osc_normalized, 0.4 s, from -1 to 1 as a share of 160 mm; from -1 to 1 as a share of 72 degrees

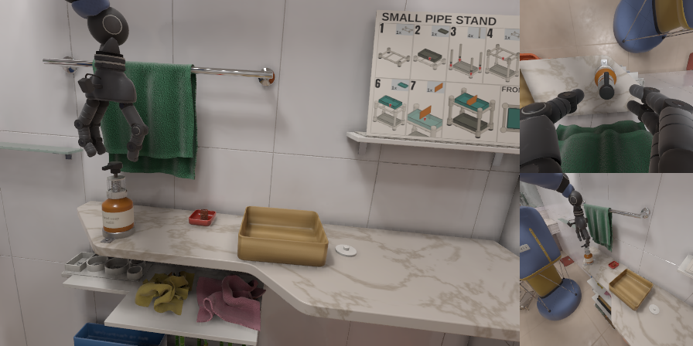R 476 234 215, -3 2 -100, -93 38 3, 76, tips 0 -50 177, 15 48 178, -15 49 178. Camera 702 -460 345, 17 95 -25, 98 -16 7

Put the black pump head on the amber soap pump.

[-0.115, -0.121, 0.208, 0.091, -0.111, 0.150, -0.04, 0.000, 0.000, 0.000, 0.000, 0.000, 0.000, 0.000, 0.000, 0.000]
